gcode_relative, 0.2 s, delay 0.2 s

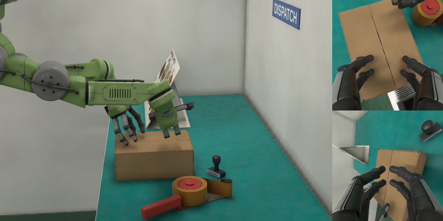R 603 -10 175, 22 70 -68, 13 -72 -69, 8, tips 18 -12 147, 18 12 147, -18 12 146, -18 -12 147. L 483 61 128, 40 -18 -90, -40 -92 0, 63, tips 19 40 147, 18 -39 147, -18 -40 146, -18 39 147. Base. Camera 395 -1540 765, 12 94 -32, 99 -13 -2

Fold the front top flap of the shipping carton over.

T1 G91 G1 X-0.5 Y-5.2 Z-2.5 A-3.8 B-5.2 C8.0 S41.6
T1 M100 (thumb) 0.0 -10.8 0.0
T1 M100 (index) 0.0 11.2 0.0
T1 M100 (middle) 0.0 11.2 0.0
T1 M100 (ring) 0.0 -11.2 0.0
T2 G91 G1 X0.5 Y-0.2 Z-1.9 A0.0 B0.0 C0.0 S63.4
T2 M100 (middle) 0.0 1.1 0.6
